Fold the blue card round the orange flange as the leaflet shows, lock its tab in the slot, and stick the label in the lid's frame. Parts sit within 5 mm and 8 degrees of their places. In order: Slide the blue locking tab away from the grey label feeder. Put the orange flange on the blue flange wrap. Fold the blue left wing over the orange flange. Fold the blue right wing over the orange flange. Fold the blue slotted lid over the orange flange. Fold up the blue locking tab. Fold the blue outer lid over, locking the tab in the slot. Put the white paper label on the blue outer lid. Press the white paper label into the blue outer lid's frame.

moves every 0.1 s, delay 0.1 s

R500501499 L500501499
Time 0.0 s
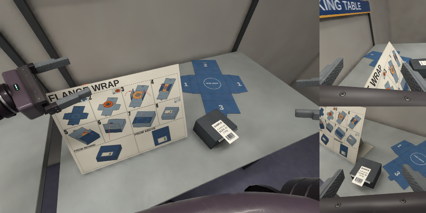C550 R591564317427550547553497585110e619559217 L449552327576507565562524425110e383593223 E486550

R500500499 L500501499
R500497499e500495500 L500497499e500495500
R500492499e500490500 L500492499e500490500
R500488499e500485499 L500488499e500485499
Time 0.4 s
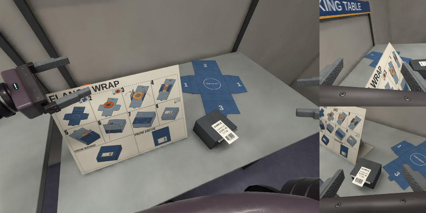C550 R591564316427550547553497585110e620559217 L449552327576507565562524425110e383593223 E486550

R499484499e500482500 L500484499e500482500
R499479499e500480501 L500480499e500479501
R500476499e501478501 L500476499e499477502
R500477499e501477501 L500477499e499477502
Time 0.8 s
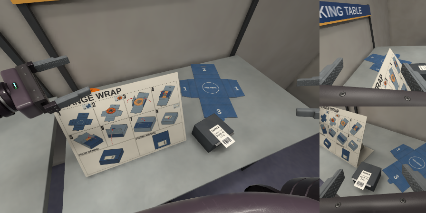C550 R591563316427550547553497585110e620560217 L449551327576507565562524425110e383594223 E486550

R500479499e500478500 L500479499e499478501
R500481499e500479500 L499480499e500479500
R500481500e500479500 L499481499e500479500
R500481500e500480500 L500481499e500480500
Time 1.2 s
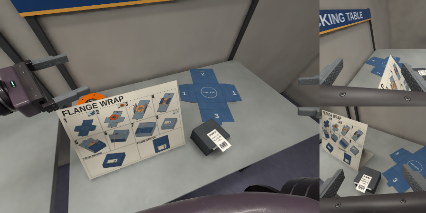C550 R591563316427550547553497585110e620560218 L449551327576507565562524425110e382593224 E486550

R500482499e500481500 L500482499e500481500
R500483499e500481499 L500483499e501481499
R500482499e500480499 L500482499e501480499
R500481499e500479500 L500481499e500479500
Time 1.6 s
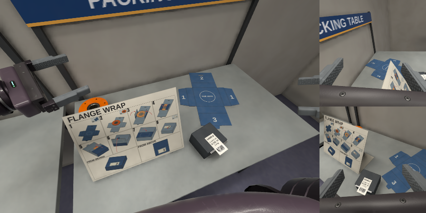C550 R591563317427550547553497585110e620559218 L449551327576507565562524425110e382593224 E486550

R500482499e500480500 L500482499e500480500
R499482499e500480500 L500482499e500480500
R499481499e500480500 L500481499e500480500
R500481499e500480500 L500481499e500480500
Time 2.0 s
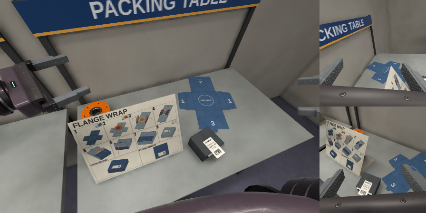C550 R591563317427550547553497585110e620559218 L449551327576507565562524425110e382593224 E486550

R500482499e500480500 L500482499e500480500
R500482499e500480500 L500482499e500480499
R500482499e500480500 L499482499e500480499
R500482499e500480499 L499482499e500480500
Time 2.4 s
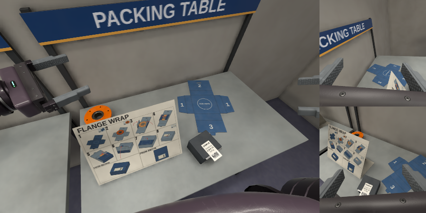C550 R591563317427550547553497585110e620558218 L449551327576507565562524425110e382592224 E486550

R500482499e500480499 L500482499e500481500
R500482499e500481500 L500483499e500481500
R500483499e500482500 L500484499e501482499
R500486499e499482499 L500486499e502482498
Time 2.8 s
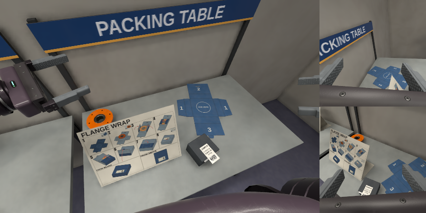C550 R591562317427550547553497585110e620559218 L449551327576507565562524425110e382593224 E486550

R499491499e499484498 L500490499e502485497
R499496499e499491498 L500495499e501492498
hold
hold
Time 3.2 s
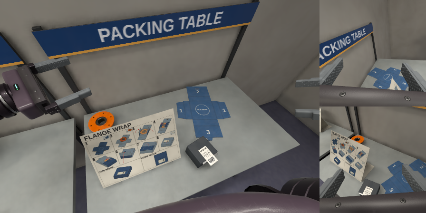C550 R591565317427550547553497585110e619559217 L449553327576507565562524425110e383593223 E486550

hold
B504495494
B512486481
L502502501 B522475466
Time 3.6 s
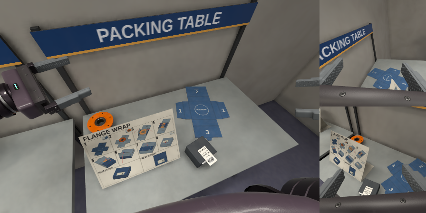C550 R591564317427550547553496585110e620559218 L449552327576506565562524426110e383593222 E486550

B530465455
B534459447
R503502503 B536456444
B535457445
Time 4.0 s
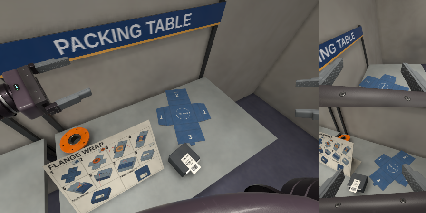C550 R591565316427550547553497585110e618559216 L449553327576507565562524425110e381593216 E486550

B531462450
B524470460
B517481474
B507492489
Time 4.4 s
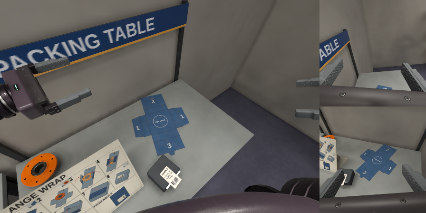C550 R591565316427550547553497585110e617559215 L449553326576507565562524425110e381593219 E486550

hold
hold
hold
hold
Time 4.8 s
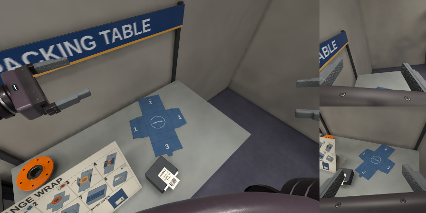C550 R591564316427550547553496585110e620559217 L449552327576507565562524425110e384593223 E486550

hold
hold
hold
hold
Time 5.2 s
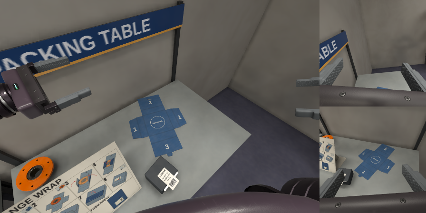C550 R591564317427550547553497585110e619559217 L449552327576507565562524425110e383593222 E486550

hold
R500501500 L500501500 E501501
E516508
R500501499 E544520
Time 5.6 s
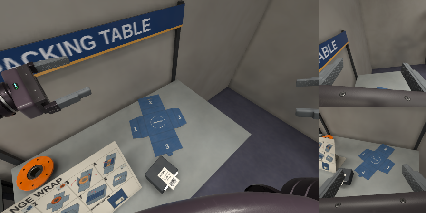C550 R592564316427550547553497585110e619559217 L449552327576507565562524425110e383593223 E486550

E572533
E587540
E581537
E555526
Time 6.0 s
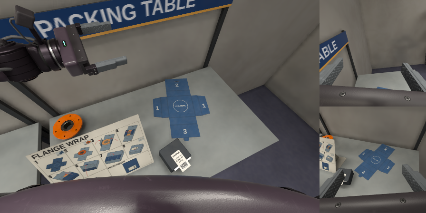C558 R612562288444550567576497565110e609556185 L479550340592507540537524410110e385590261 E503558

hold
hold
hold
hold
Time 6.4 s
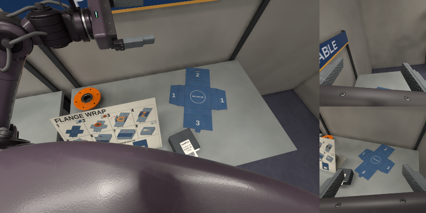C562 R618561273454550574584497554110e601555171 L494549344596507526524524406110e390589278 E511562

hold
hold
R494511503498502499460e496500496 L492510501497497502460
R488522507495503499460e491497493 L484520503494495503460
R481531511492505499460 L476529506491492505460
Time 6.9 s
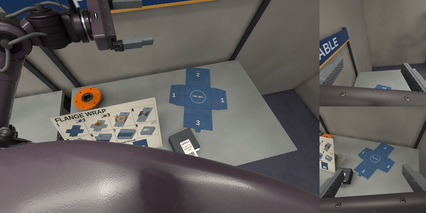C562 R617564274456552573585498552110e600555170 L492552344595510529526521406110e389589277 E512562

R477538514489507498500 L471536509489490506500
R476542516489508497460 L469539509488489507460
R476543516489507497460e503504503 L468540509487489507460
R476543515488507497473e509501507 L468540509487489508460
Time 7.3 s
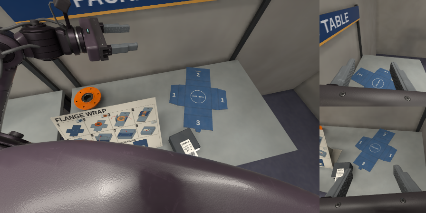C562 R608578280464563569589502545077e598556169 L481565348590522538537510408066e387590267 E512562

R476544515488508497500e514496510 L468540509487488508460
R475544516489508498500e518495514 L468540508488488508463
R475543515489507498500e526492523 L468540508488489507500
R475543515488507497500e531500531 L468540508487489507500
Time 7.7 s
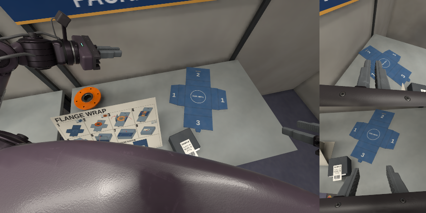C562 R596599289474577559594507533050e604556173 L465584352577542548554497416001e385589260 E512562

R475543515488508497500e534504541 L467540508487489508500
R476542515488508497500e537492550 L467540507487489508500
R476543515488507497500e537483562 L467540507487488507500
R475543515489507498500e532480572 L467540507488488507500
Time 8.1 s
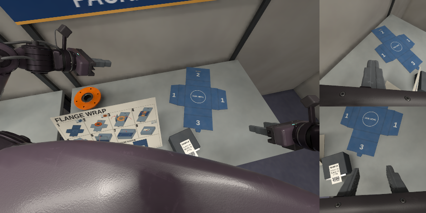C562 R585618296483587546598508520050e619554191 L451601356563560550568488428000e383586258 E512562

R476542515489508498500 L467540506488489508500
R474543514488508498500 L467540506487489508500
R474541515489507497500 L467538507487488507500
R475542514489507497500e489497588 L466539506488488507500
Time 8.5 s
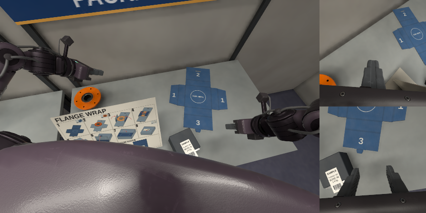C562 R575636303491595531599507507050e631546227 L436618360547576546581484444000e380582259 E512562

R474541514489507498500e480502582 L467539504488489507500
R474540513488507498500 L467537504487489507500
R474540513488507498500 L467536504487489508500e500492522
R475540513489507498500 L467536504488489508500e505500523
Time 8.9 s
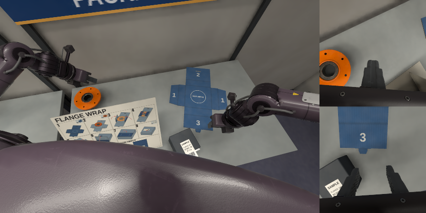C562 R565652308496599516600504496050e623547264 L423633362533587538590484460000e378576266 E512562

R478539511491506498500 L467537504488489508500
R484538508494504499500 L468536503488489507500
R491536504496502500500 L469536503488488507500e513507528
R497529501498501500500 L469536503488488508500e517508531
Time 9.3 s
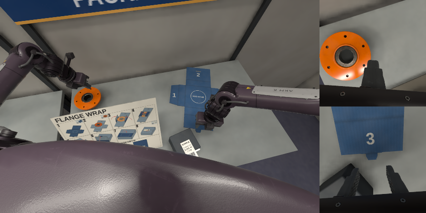C562 R555672314500600500599500487050e608557282 L407652365515596523598489481000e382577275 E512562

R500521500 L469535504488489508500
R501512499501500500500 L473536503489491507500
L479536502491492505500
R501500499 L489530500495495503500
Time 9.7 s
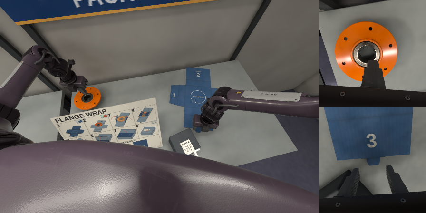C562 R555680314500600500599500486050e604563284 L394668367502600506600498498000e391582289 E512562

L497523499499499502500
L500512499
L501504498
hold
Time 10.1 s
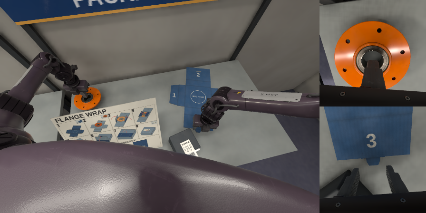C562 R555679314500600500599500486050e604563284 L391676367500600503600500501000e396584294 E512562

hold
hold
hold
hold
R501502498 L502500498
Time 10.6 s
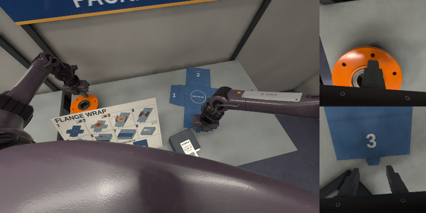C562 R555679314500600500599500486050e604563284 L392676367500600504600500501000e396584294 E512562

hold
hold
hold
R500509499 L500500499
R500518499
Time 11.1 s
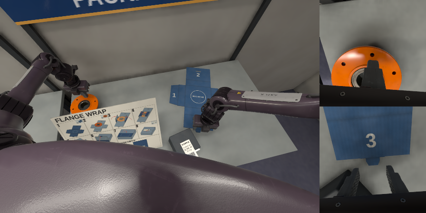C562 R555680314500600500599500486050e604563284 L392676367500600504600500501000e396584294 E512562

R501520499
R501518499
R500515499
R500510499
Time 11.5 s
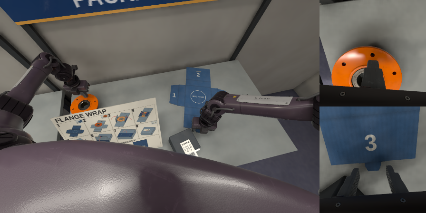C562 R555687314500600500599500486050e601568284 L392676367500600504600500501000e396584294 E512562

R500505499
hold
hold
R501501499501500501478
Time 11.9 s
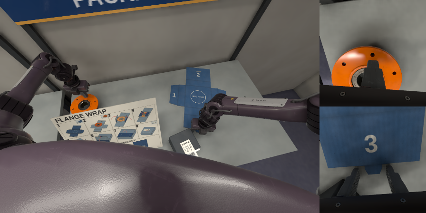C562 R555690314500600500599500486050e600570285 L392676367500600504600500501000e396584294 E512562

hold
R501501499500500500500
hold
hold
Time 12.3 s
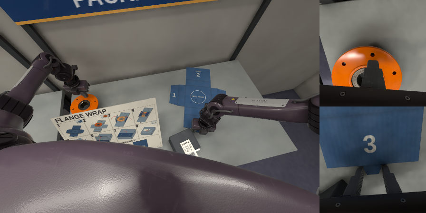C562 R555690314500600500599500486031e601569284 L392676367500600504600500501000e396584294 E512562

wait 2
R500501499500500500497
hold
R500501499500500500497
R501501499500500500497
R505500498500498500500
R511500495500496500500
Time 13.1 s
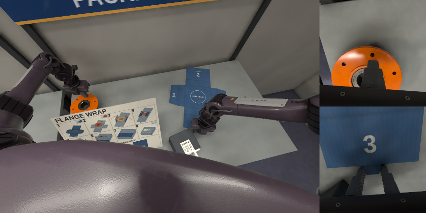C562 R555690314500600500599500486031e600570284 L392676367500600504600500501000e396584294 E512562

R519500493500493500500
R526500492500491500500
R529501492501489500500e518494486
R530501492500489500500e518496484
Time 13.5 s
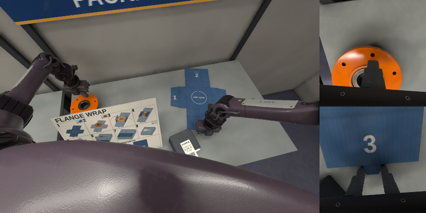C562 R561690312500600500600500494031e605567281 L392676367500600504600500501000e396584294 E512562

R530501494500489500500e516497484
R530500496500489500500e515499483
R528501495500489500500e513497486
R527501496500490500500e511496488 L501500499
